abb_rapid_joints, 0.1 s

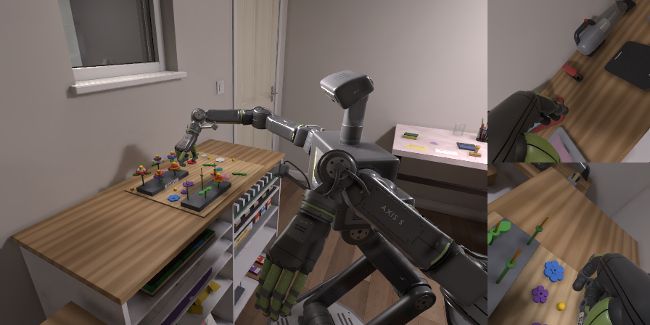R joints 103 56 -101 64 126 -68 -53, 572 -354 122, 1 1 -100, 57 82 1, 30, tips 16 16 107, 16 78 107, 6 43 74, -10 40 66, -21 39 59. L joints 83 93 -45 124 76 -107 62, 336 455 236, 0 0 -100, -77 -64 0, 96, tips 15 12 123, 21 -106 124, 4 -106 125, -13 -107 122, -28 -104 102. Torso joints 362. Base. Camera 449 826 637, -10 -91 -40, -99 10 1
T_ROB_R: MoveAbsJ [103.0,55.9,-101.2,64.2,125.8,-68.1,-52.9], vmax, fine, tool0;
T_ROB_R: g_MoveTo 29.8;
T_ROB_R: Set_thumb [15.6,16.0,106.8];
T_ROB_R: Set_index [16.2,78.2,107.3];
T_ROB_R: Set_middle [6.4,43.3,74.2];
T_ROB_R: Set_ring [-10.0,40.3,65.7];
T_ROB_R: Set_little [-21.4,39.2,59.4];
T_ROB_L: MoveAbsJ [83.2,93.1,-44.7,124.2,76.1,-107.4,61.6], vmax, fine, tool0;
T_ROB_L: g_MoveTo 96.0;
T_ROB_L: Set_thumb [15.0,12.0,123.1];
T_ROB_L: Set_index [21.1,-105.6,124.2];
T_ROB_L: Set_middle [4.0,-106.2,125.3];
T_ROB_L: Set_ring [-12.6,-106.9,121.5];
T_ROB_L: Set_little [-28.2,-104.4,102.2];
Set_torso [362.4];
Set_base [0.0,0.0,0.0];

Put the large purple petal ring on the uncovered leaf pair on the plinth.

T_ROB_R: MoveAbsJ [96.6,50.7,-98.3,51.1,129.7,-75.4,-69.4], vmax, fine, tool0;
T_ROB_R: g_MoveTo 30.1;
T_ROB_R: Set_thumb [15.5,15.6,106.4];
T_ROB_R: Set_index [16.2,78.3,107.2];
T_ROB_R: Set_middle [5.7,43.6,74.2];
T_ROB_R: Set_little [-21.2,39.2,59.5];
